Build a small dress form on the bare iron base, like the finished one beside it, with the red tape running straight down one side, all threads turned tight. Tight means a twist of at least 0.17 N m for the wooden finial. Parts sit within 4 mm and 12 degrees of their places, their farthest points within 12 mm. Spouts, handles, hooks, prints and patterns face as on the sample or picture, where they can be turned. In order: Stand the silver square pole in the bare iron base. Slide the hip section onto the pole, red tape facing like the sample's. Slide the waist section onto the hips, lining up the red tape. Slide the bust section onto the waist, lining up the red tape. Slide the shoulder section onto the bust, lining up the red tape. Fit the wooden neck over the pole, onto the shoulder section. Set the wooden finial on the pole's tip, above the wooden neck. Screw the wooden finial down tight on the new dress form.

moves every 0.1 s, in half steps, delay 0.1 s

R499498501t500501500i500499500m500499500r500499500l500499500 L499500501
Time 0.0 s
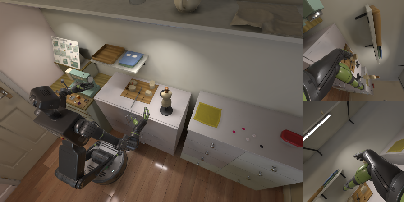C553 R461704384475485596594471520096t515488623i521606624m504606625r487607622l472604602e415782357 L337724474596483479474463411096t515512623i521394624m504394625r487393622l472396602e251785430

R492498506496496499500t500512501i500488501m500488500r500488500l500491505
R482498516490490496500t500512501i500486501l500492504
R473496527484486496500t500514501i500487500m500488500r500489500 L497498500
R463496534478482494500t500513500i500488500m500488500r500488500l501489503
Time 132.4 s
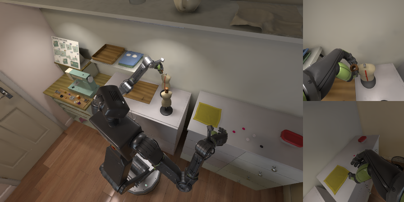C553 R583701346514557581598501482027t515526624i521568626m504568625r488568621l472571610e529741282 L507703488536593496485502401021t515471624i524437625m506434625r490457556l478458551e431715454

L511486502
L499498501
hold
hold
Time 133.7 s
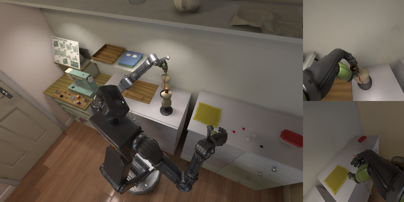C553 R583701346514557581598501483027t515526624i521568626m504568625r488568621l472571610e529741282 L516702489534594495483501401021t515471624i524437625m506434625r490457556l478458551e434704455

L500500500
hold
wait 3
L494498500
hold
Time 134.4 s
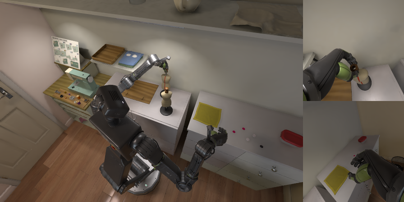C553 R583701346514557581598501483027t515526624i521568626m504568625r488568621l472571610e529741282 L516703489534594495483501401021t515471624i524437625m506434625r490457556l478458551e434703455

L494498500
hold
Lm500508497
hold
L496502499
L496506499
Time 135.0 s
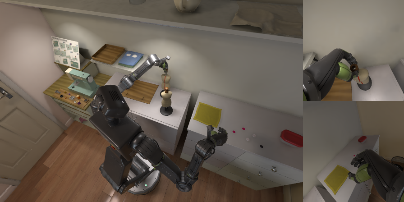C553 R583701346514557581598501483027t515526624i521568626m504568625r488568621l472571610e529741282 L516703489534594495483501401021t515471624i524437625m507434625r490457556l478458551e434703455

L497510500
L497510500
L497508500
L496508499
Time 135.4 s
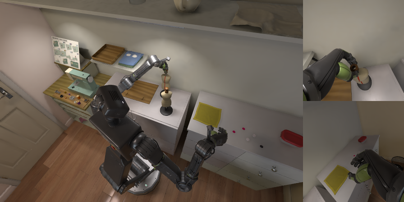C553 R583701346514557581598501483027t515526624i521568626m504568625r488568621l472571610e529741282 L516705489534594495483501401021t515471624i524437625m507434625r490457556l478458551e433705455

L496510499
L497510500
L497508500
L496508499
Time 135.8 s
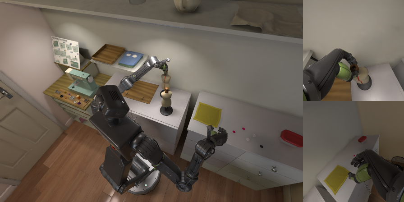C553 R583701346514557581598501483027t515526624i521568626m504568625r488568621l472571610e529741282 L516707489534594495483501401021t515471624i524437625m507434625r490457556l478458551e433707455

L496508499
L497508500
L496510502
L496510502
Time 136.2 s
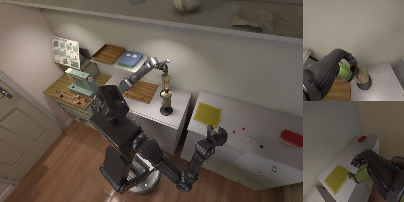C553 R583701346514557581598501483027t515526624i521568626m504568625r488568621l472571610e529741282 L516709489534594495483501401021t515471624i524437625m507434625r490457556l478458551e432708455

L496510499
L496508499
L497508500
L497508500
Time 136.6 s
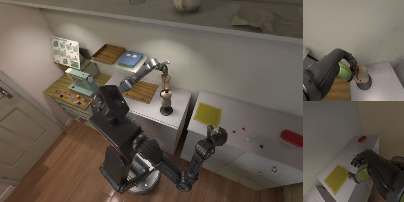C553 R583701346514557581598501483027t515526624i521568626m504568625r488568621l472571610e529741282 L516712489534594495483501401021t515471624i524437625m507434625r490457556l478458551e431710455

L497498500
hold
hold
hold
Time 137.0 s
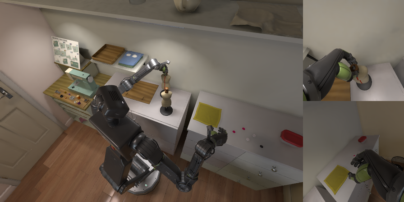C553 R583701346514557581598501483027t515526624i521568626m504568625r488568621l472571610e529741282 L516712489534594495483501401021t515471624i524437625m507434625r490457556l478458551e432710455

L496498499
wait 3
Rt500498500i500502500
Rt500489502i501512502m500507501r500494497l501498499
Rt500476502i502522502m500520502r501481484l504484494
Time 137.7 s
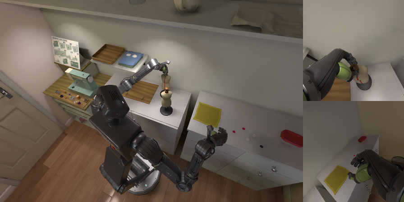C553 R583701346514557581598501483029t515525624i521569626m504568625r488568621l472571610e529741282 L516712489534594495483501401021t515471624i524437625m507434625r490457556l478458551e432710455

Rt500468499i502531499m501531501r502473464l507470477
Rt501473497m502529499r502481457l506472460
Ri501514497m502518498r501493468l502488462
Rt500494498r501499485l500499478
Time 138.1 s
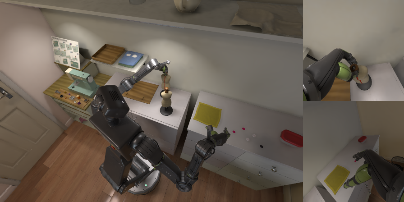C553 R583701346514557581598501483096t515491624i523602626m506602627r490539578l479538576e529741282 L516712489534594495483501401021t515471624i524437625m507434625r490457556l478458551e432710455

Rl500501490
Rt500502500i500499500m500500499r500501495 Lt501487496
R493492513500496497500t500517502i500488501m500489500l500500497 Lt500494499i499503500m500504499
R487484535498490496500t500517501m500488500 L496498499500500497500t500501500i500499500m500499500
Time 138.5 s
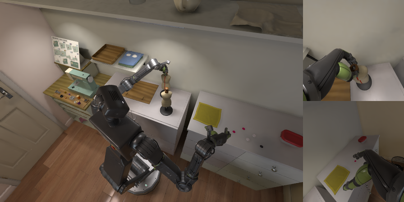C553 R583701346514557581598500483096t515490623i523602626m506605625r490540568l479539560e529741282 L516712489534594495483501401021t515471624i524438625m507434625r490457556l478458551e432710455

R483476557497482492500t500514500i500492499m500488500r500500499 L496498499498500493500t500502500i500498500m500498500
R479472573498476490500t500511500i500493499m500488500 L496498502498500493500t500504500i500496500m500496500
R474468582498474487500i500490500m500488500 L490492502t500511500i500487500m500488500r500502502l500501502
R471464588498472487500i501500500m500497500 L480482501t500512500i500487500r500501504l500501503
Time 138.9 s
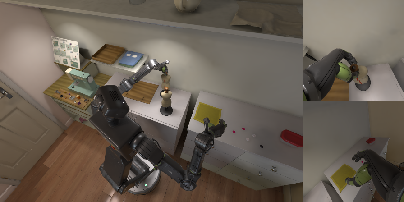C553 R579696359506558581600494497063t515510624i523588626m506588625r490540566l479539560e534736283 L516712489538593494483501401028t515475624i524434625m507430625r490457556l478458551e430711455

R470464586499472486500t500511499i500499500m500499500r500500499l500500499 L463478496500502500500t500508500m500494500r500503504l501502506
R471466579502474486500t500502500i500497500m500496500r499500500l501500500 L447480490501506499500r500501506l501501503
R472472566502476486500i500496500r499500500l500500501 L431492480498512493500r500500504
R472478551502480486500i500496500m500496500r500500501l500500501 L421506471495514487500r500500504l500500502
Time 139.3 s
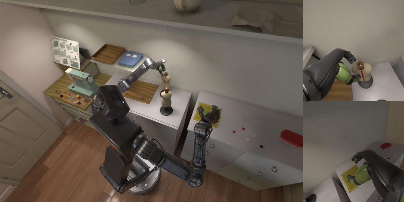C553 R573690377496559581597484517052t515517624i523584626m506582625r490540566l479539559e542727287 L508708488538592494480501402048t515485625i524422625m507422625r490460562l478460556e426712457

R479484532504486490500t500502500i500499500r501500500 L418524460494516483500
Rt500512498i500495499m500495498r500500498l500500498 L419538453493518480500r500500502
Rt500499500i500498500m500499500r500500499l501500500 L420548448493520480500l500500502
R499498499m500501500 L421552447491520481500r500500501e390568472
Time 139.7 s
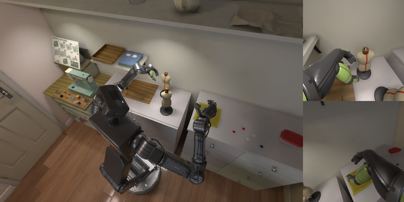C553 R570687383493558581595478524043t515521624i524580625m506578624r490540565l478539559e544725290 L491714479549586485468501405048t515485625i524422625m507422625r490460565l478460558e408726458

Rr500500501l500500501 L421556450488520481500
L420556454488522478500l501501501
L419554455488522478500
L419552458485524478500
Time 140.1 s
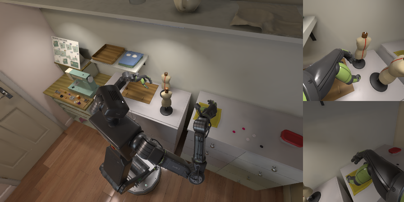C553 R570687383492558581595478524051t515514625i524580626m506580625r490540566l478539560e544726290 L475726467558576471454501411048t515485625i524422625m507422625r490460566l479461560e383740449

L422552464485524478500
L425550469486522479500e414530413
L435544473486520482500
L448538477485516486500
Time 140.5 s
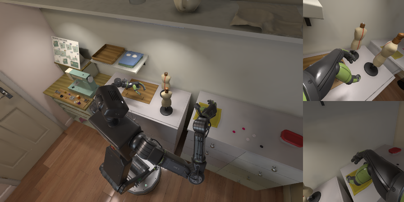C553 R570687383492558581595478524051t515514625i524580626m506580625r490540566l478539560e544726290 L459737459563563454440501420048t515485625i524422625m507422625r490460566l479461560e360747431

L467524483491512492500
L486510492
hold
hold
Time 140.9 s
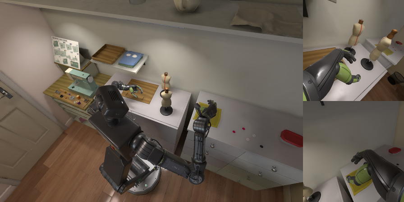C553 R570687383493558581595478524051t515514625i524580626m506580625r490540566l478539560e544726290 L453741457562557447435501424048t515485625i524422625m507422625r490460566l479461560e354750422

hold
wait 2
R496498499
L500498497
R497498500
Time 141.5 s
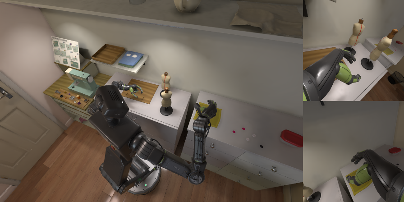C553 R570687383493558581595478524051t515514625i524580626m506580625r490540566l478539560e544726290 L453741457562558447435500424048t515485625i524422625m507422625r490460566l479461560e354750422

L499498499
hold
B500500501
B499503509
B497508522
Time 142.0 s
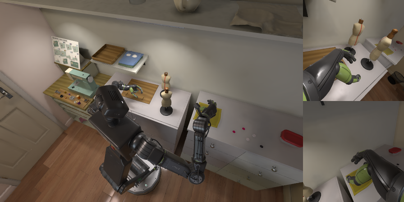C553 R570687383492558581595478524051t515514625i524580626m506580625r490540566l478539560e544726290 L453741456562558447435500424048t515485625i524422625m507422625r490460566l479461560e354750422

B496514537
B494519549
B493523560
B491526568
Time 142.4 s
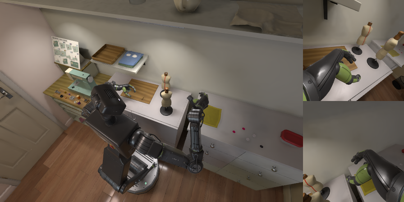C553 R558687402483558580591478536051t515514625i524580626m506580625r490540566l478539560e544725304 L434741461568558455445500417048t515485625i524422625m507422625r490460566l479461560e341750416

R497496497 B490528573
B490528573
B491526571
B491525567
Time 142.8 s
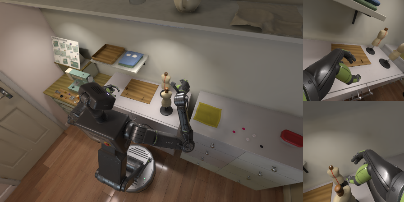C553 R530687433466558574581478554051t515514625i524580626m506580625r490540566l478539560e538726333 L396741463576558471464500407048t515485625i524422625m507422625r490460566l479461560e316750400

B492522559
B494518548
B496513535
L504498498500500500500 B498508522
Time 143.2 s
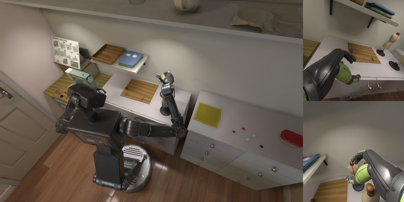C553 R504687451454558567571478567051t515514625i524580626m506580625r490540566l478539560e529726356 L367741459580557484480500402048t515485625i524422625m507422625r490460566l479461560e299750382

hold
hold
hold
hold
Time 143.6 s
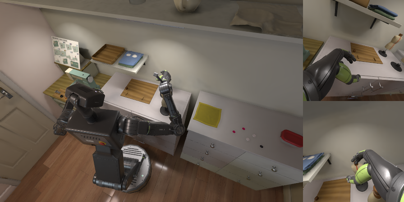C553 R502687454452558566569478569051t515514625i524580626m506580625r490540566l478539560e526726361 L364741458581557486482500402048t515485625i524422625m507422625r490460566l479461560e295750378

L497498497
hold
hold
hold
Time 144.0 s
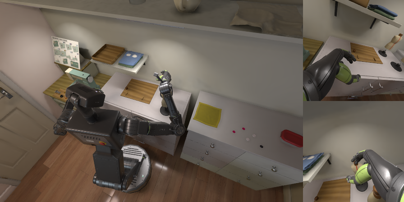C553 R501687454452558566569478569051t515514625i524580626m506580625r490540566l478539560e526726361 L364741458581557486482500402048t515485625i524422625m507422625r490460566l479461560e296750378

hold
R482512508497498497500
R461526519495494493500
R445538528493492490500
R435546535490490488500
